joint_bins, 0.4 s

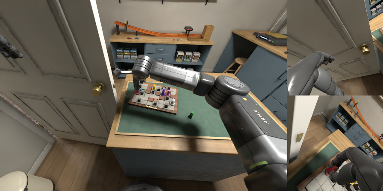R joints 89 22 -80 88 50 -81 65, 595 -41 924, 0 0 -100, 100 2 0, 5, tips 15 35 124, 24 54 126, 6 56 125, -10 42 56, -22 41 51. L joints 119 65 -65 107 -92 104 -140, 427 324 1190, 0 0 -100, -100 0 0, 96, tips 15 12 123, 21 -106 124, 4 -106 125, -13 -107 122, -28 -104 102. Torso joints 240. Base. Camera 122 -10 1331, 71 -11 -70, -13 -99 1

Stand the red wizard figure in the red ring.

124 128 127 128 124 131 129 0 128 128 128 128 128 128 128 128 128 128 128 128 128 128 128 128 128 128 128 128 128 128 255 128 128 128 128 128 128 128 128 128 128 128 128 128 128 128 128 128 128 128
